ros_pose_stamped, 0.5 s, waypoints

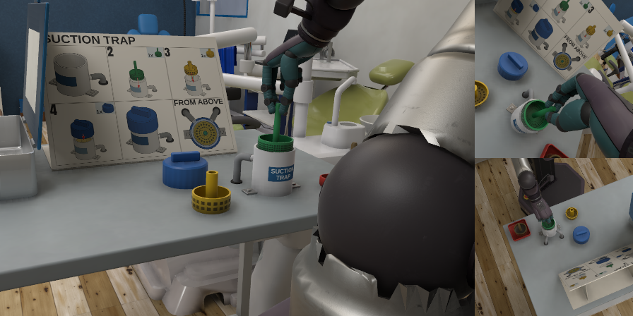R 467 -369 162, -3 2 -100, 99 -14 -3, 4, tips 14 38 125, 24 57 126, 6 56 125, -10 41 59, -21 40 53. Camera -52 284 312, 66 -70 -29, -72 -70 5
pose: {position: {x: 0.4669, y: -0.3689, z: 0.1624}, orientation: {x: -0.756, y: -0.654, z: 0.004, w: 0.014}}
gripper: {position: 0.0035}
thumb: {thumb_x: 0.0143, thumb_y: 0.0377, thumb_z: 0.1248}
index: {index_x: 0.0236, index_y: 0.0566, index_z: 0.1257}
middle: {middle_x: 0.0059, middle_y: 0.0559, middle_z: 0.1247}
ring: {ring_x: -0.0100, ring_y: 0.0414, ring_z: 0.0592}
little: {little_x: -0.0212, little_y: 0.0402, little_z: 0.0535}

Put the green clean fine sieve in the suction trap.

pose: {position: {x: 0.4694, y: -0.3686, z: 0.1177}, orientation: {x: -0.756, y: -0.654, z: 0.005, w: 0.014}}
gripper: {position: 0.0000}
thumb: {thumb_x: 0.0158, thumb_y: 0.0446, thumb_z: 0.1230}
index: {index_x: 0.0227, index_y: 0.0512, index_z: 0.1239}
middle: {middle_x: 0.0058, middle_y: 0.0544, middle_z: 0.1243}
ring: {ring_x: -0.0102, ring_y: 0.0416, ring_z: 0.0591}
little: {little_x: -0.0207, little_y: 0.0402, little_z: 0.0533}
